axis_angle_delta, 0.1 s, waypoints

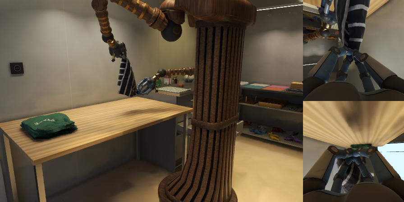R 620 18 972, 25 78 -57, -55 60 58, 5, tips 0 -15 174, 12 -3 173, 2 10 172, -12 -2 173. L 639 173 1289, 41 -78 -47, 47 62 -63, 0, tips 0 7 182, 15 -1 176, 3 -11 183, -10 -1 182. Base. Camera -762 1294 1319, 68 -70 -22, -72 -69 0

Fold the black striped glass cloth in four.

right position: -0.1 0.2 -0.1; gripper: 0.0; thumb: 0.0 1.9 -1.4; index: -3.0 0.2 -2.3; middle: -0.2 -2.9 -2.3; ring: 3.1 0.2 -2.4
left position: 0.0 0.0 0.0; rotation: -0.53 -0.14 -0.83 0.3; thumb: 0.0 -3.9 -2.8; index: -3.8 0.1 -3.2; middle: -0.3 5.3 -4.5; ring: 5.0 0.1 -4.5
base: 0.1 0.0 0.0
